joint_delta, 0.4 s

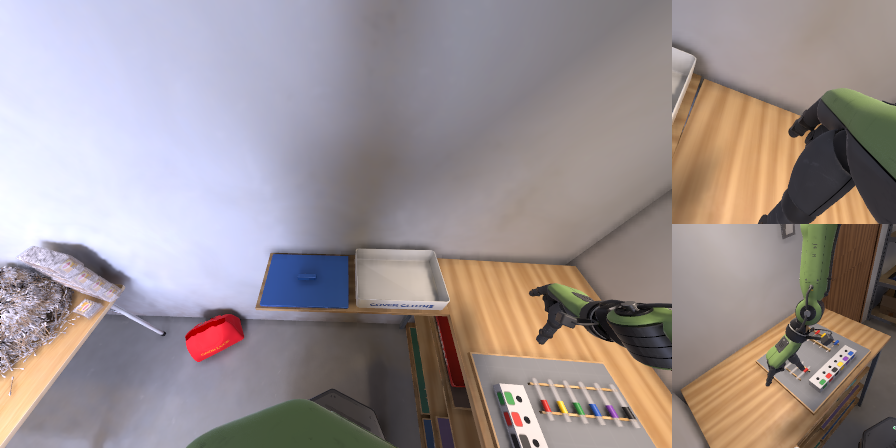R joints -53 135 114 -24 135, 498 -332 230, 0 0 -100, 100 0 0, 72, tips 15 -12 123, 15 106 124, 6 44 75, -10 40 66. Torso joints 815. Base. Head 23 48. Camera 125 31 770, 62 27 -74, 39 -92 0

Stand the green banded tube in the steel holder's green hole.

R499502500499502499t500500500i500500500m500500500r500500500 B478502374
